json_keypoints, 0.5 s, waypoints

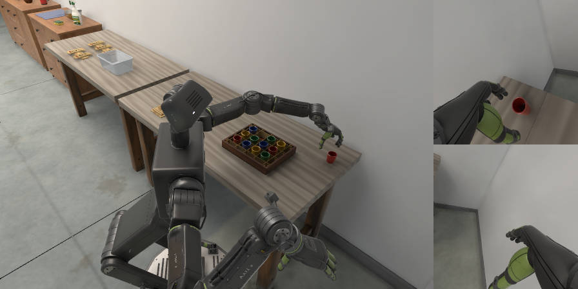R 350 -432 291, 0 0 -100, 100 0 0, 96, tips 15 -12 123, 21 106 124, 4 106 125, -13 107 122, -28 104 102. L 716 301 93, -1 0 -100, -98 -18 1, 77, tips 15 -1 124, 24 -93 126, 6 -92 125, -10 -40 66, -22 -39 60. Base. Camera 111 -837 1012, 3 79 -62, 100 -5 0
{"right": {"points": [350.0, -431.8, 411.3, 291.8, -431.6, 291.4, 407.8, -431.5, 291.2], "thumb": [15.0, -12.0, 123.1], "index": [21.1, 105.6, 124.2], "middle": [3.9, 106.3, 125.3], "ring": [-12.5, 106.7, 121.6], "little": [-28.1, 104.4, 102.2]}, "left": {"points": [716.9, 302.0, 213.4, 668.6, 292.6, 93.7, 763.9, 310.2, 93.1], "thumb": [14.9, -0.8, 124.4], "index": [23.8, -93.1, 125.7], "middle": [6.1, -92.3, 125.2], "ring": [-9.7, -40.3, 65.8], "little": [-21.6, -38.8, 59.9]}, "base": [0.0, 0.0, 0.000]}

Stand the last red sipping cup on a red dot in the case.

{"right": {"points": [350.1, -431.9, 411.2, 291.9, -431.8, 291.2, 407.9, -431.8, 291.1]}, "left": {"points": [733.0, 284.6, 210.7, 685.7, 275.7, 90.6, 781.1, 293.3, 90.9], "thumb": [15.1, -0.8, 124.2], "index": [23.7, -93.3, 125.7], "middle": [6.1, -92.5, 125.3], "ring": [-9.8, -40.2, 65.7], "little": [-21.4, -38.7, 59.8]}, "base": [-0.1, 0.1, 0.000]}
